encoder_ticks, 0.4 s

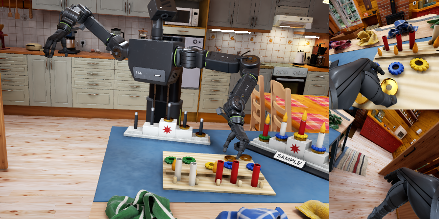R joints -14 128 27 114 101 -54 45, 493 -282 337, 0 0 -100, 100 0 0, 81, tips 13 -10 103, 18 89 104, 3 90 105, -11 90 102, -24 88 86. L joints 81 93 -111 100 38 -33 107, 457 551 38, 34 -22 -91, -55 -84 0, 38, tips 13 -5 104, 12 -74 105, 5 -36 62, -8 -34 55, -17 -32 50. Torso joints 709. Base. Camera 1519 724 480, -88 -39 -26, -42 91 7
1883,3499,2355,3348,3195,1433,2566,81,13,-10,103,18,89,104,3,90,105,-11,90,102,-24,88,86,2973,3111,790,3181,2481,1673,3260,38,13,-5,104,12,-74,105,5,-36,62,-8,-34,55,-17,-32,50,709,0,0,2048

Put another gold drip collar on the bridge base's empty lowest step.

1884,3499,2355,3348,3195,1433,2566,81,13,-10,103,18,89,104,3,90,105,-11,90,102,-24,88,86,2953,3088,770,3158,2432,1698,3321,38,13,-5,104,12,-73,105,5,-36,62,-8,-34,55,-17,-32,50,709,0,0,2048
